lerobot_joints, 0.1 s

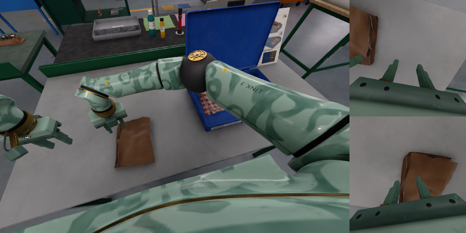R joints 87 -14 -102 65 -118 85 38, 423 156 86, 0 10 -100, 29 -95 -10, 42. L joints 115 70 -127 122 -118 84 -153, 381 333 135, 0 -1 -100, -1 100 -1, 48. Torso joints 354. Base. Head -15 58. Camera 127 -17 556, 51 -14 -85, -26 -97 0
{"right_j1.pos": 86.7, "right_j2.pos": -14.4, "right_j3.pos": -102.2, "right_j4.pos": 64.7, "right_j5.pos": -117.6, "right_j6.pos": 85.1, "right_j7.pos": 38.4, "right_grip.pos": 38, "left_j1.pos": 115.3, "left_j2.pos": 69.6, "left_j3.pos": -126.6, "left_j4.pos": 122.0, "left_j5.pos": -118.2, "left_j6.pos": 83.7, "left_j7.pos": -152.6, "left_grip.pos": 44, "t1.pos": 354.0, "forward.pos": 0.0, "left.pos": 0.0, "turn_left.pos": 0.0, "pan.pos": -15.0, "tilt.pos": 57.8}

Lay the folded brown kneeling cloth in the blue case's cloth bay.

{"right_j1.pos": 87.4, "right_j2.pos": -13.2, "right_j3.pos": -103.6, "right_j4.pos": 69.7, "right_j5.pos": -117.3, "right_j6.pos": 84.7, "right_j7.pos": 33.0, "right_grip.pos": 40, "left_j1.pos": 115.3, "left_j2.pos": 70.0, "left_j3.pos": -126.5, "left_j4.pos": 122.2, "left_j5.pos": -118.4, "left_j6.pos": 83.4, "left_j7.pos": -152.5, "left_grip.pos": 44, "t1.pos": 353.9, "forward.pos": 0.0, "left.pos": 0.0, "turn_left.pos": 0.0, "pan.pos": -14.9, "tilt.pos": 57.7}
